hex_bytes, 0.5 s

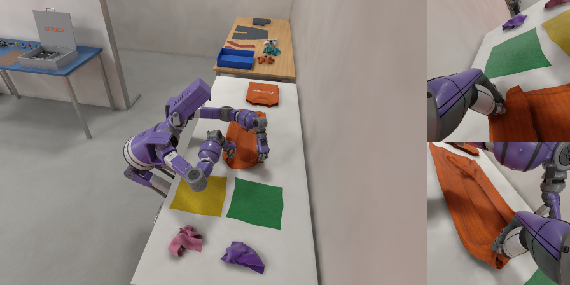R 109 1083 1130, 0 100 1, 90 0 43, 0, tips 12 47 122, 21 46 124, 1 51 126, -13 46 122. L 303 1086 1102, 0 100 1, -24 -1 97, 0, tips 15 -38 126, 21 -54 126, 9 -53 127, -13 -48 122. Base. Camera 1956, 1 66 75, 100 -2 0

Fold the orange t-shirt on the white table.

9608FE57C8037FF767FF98008008008007F48007F87FF80D80080080074E976579800800800FFF800800800800800800800800800800800800800800800
